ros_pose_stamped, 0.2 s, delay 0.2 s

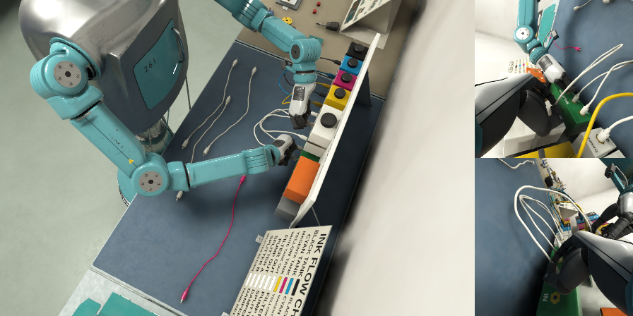R 560 22 55, 50 18 -84, -1 98 20, 0, tips 19 36 106, 19 54 107, 7 44 63. L 560 97 147, 51 -1 -86, 1 100 -1, 0, tips 19 -37 105, 19 -54 108, 6 -44 63. Base. Camera 567 -535 1088, -14 41 -90, 90 43 6
right_pose: {position: {x: 0.5603, y: 0.0220, z: 0.0548}, orientation: {x: 0.020, y: 0.960, z: 0.099, w: 0.261}}
right_gripper: {position: 0.0000}
right_thumb: {thumb_x: 0.0193, thumb_y: 0.0359, thumb_z: 0.1059}
right_index: {index_x: 0.0190, index_y: 0.0541, index_z: 0.1075}
right_middle: {middle_x: 0.0067, middle_y: 0.0441, middle_z: 0.0634}
left_pose: {position: {x: 0.5598, y: 0.0973, z: 0.1466}, orientation: {x: 0.002, y: 0.965, z: -0.004, w: 0.262}}
left_gripper: {position: 0.0000}
left_thumb: {thumb_x: 0.0187, thumb_y: -0.0367, thumb_z: 0.1053}
left_index: {index_x: 0.0194, index_y: -0.0541, index_z: 0.1077}
left_middle: {middle_x: 0.0063, middle_y: -0.0440, middle_z: 0.0635}
base: {forward: 0.0000, left: 0.0000, turn_left: 0.000}

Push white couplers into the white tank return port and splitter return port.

right_pose: {position: {x: 0.5741, y: 0.0161, z: 0.0559}, orientation: {x: 0.024, y: 0.959, z: 0.097, w: 0.265}}
right_thumb: {thumb_x: 0.0203, thumb_y: 0.0543, thumb_z: 0.0944}
right_index: {index_x: 0.0232, index_y: 0.0366, index_z: 0.0960}
right_middle: {middle_x: 0.0066, middle_y: 0.0440, middle_z: 0.0633}
left_pose: {position: {x: 0.5710, y: 0.1003, z: 0.1467}, orientation: {x: -0.002, y: 0.964, z: -0.003, w: 0.265}}
left_gripper: {position: 0.0001}
left_thumb: {thumb_x: 0.0207, thumb_y: -0.0547, thumb_z: 0.0943}
left_index: {index_x: 0.0225, index_y: -0.0371, index_z: 0.0957}
left_middle: {middle_x: 0.0063, middle_y: -0.0439, middle_z: 0.0634}
base: {forward: 0.0001, left: 0.0000, turn_left: 0.000}
